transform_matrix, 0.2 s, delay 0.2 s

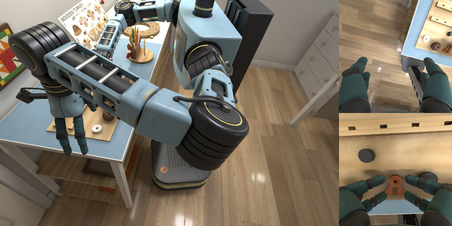R 428 -27 814, 1 0 -100, -29 -96 0, 32, tips 19 -25 110, 19 24 109, -19 24 109, -19 -24 109. L 420 344 1073, 0 0 -100, 0 -100 0, 112, tips 19 66 131, 19 -66 131, -19 -66 131, -19 66 131. Base. Camera 258 643 1468, -13 -64 -75, -99 11 8
right matrix: 0.957 -0.289 0.011 0.428 -0.289 -0.957 -0.003 -0.027 0.012 0.000 -1.000 0.814; gripper: 0.032; thumb: 0.019 -0.025 0.110; index: 0.019 0.024 0.109; middle: -0.019 0.024 0.109; ring: -0.019 -0.024 0.109
left matrix: 1.000 0.000 -0.002 0.420 0.000 -1.000 -0.002 0.344 -0.002 0.002 -1.000 1.073; gripper: 0.112; thumb: 0.019 0.066 0.131; index: 0.019 -0.066 0.131; middle: -0.019 -0.066 0.131; ring: -0.019 0.066 0.131
base: 0.000 0.000 0.000

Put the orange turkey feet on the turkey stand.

right matrix: 0.957 -0.291 -0.001 0.429 -0.291 -0.957 0.000 -0.028 -0.001 0.000 -1.000 0.810; thumb: 0.019 -0.024 0.110
left matrix: 1.000 0.000 -0.002 0.420 0.000 -1.000 -0.001 0.344 -0.002 0.001 -1.000 1.073
